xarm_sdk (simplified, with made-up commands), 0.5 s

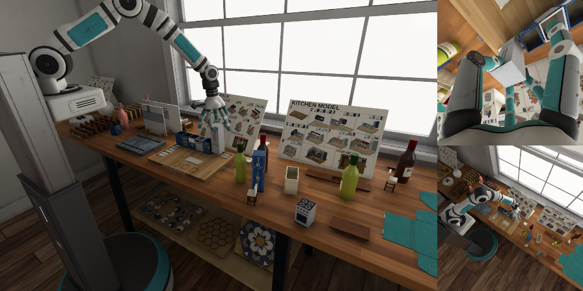R 546 -374 182, -1 -11 -99, 100 0 -1, 48, tips 0 -34 146, 89 -29 145, 19 25 146, -19 25 146, -89 -29 145. Base. Camera -323 -1030 614, 71 54 -45, 58 -81 -6
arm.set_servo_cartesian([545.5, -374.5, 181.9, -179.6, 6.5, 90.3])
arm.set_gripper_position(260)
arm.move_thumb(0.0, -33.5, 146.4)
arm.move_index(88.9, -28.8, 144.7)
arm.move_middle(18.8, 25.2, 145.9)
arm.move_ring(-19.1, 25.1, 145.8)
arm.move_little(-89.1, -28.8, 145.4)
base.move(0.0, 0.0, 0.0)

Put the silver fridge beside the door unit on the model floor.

arm.set_servo_cartesian([545.7, -373.3, 175.4, -179.5, 6.4, 90.3])
arm.set_gripper_position(181)
arm.move_thumb(0.0, -19.5, 141.0)
arm.move_index(89.7, -29.1, 144.5)
arm.move_middle(19.6, 15.3, 142.9)
arm.move_ring(-20.0, 15.2, 142.8)
arm.move_little(-88.8, -28.6, 145.5)
base.move(0.0, -0.2, 0.0)
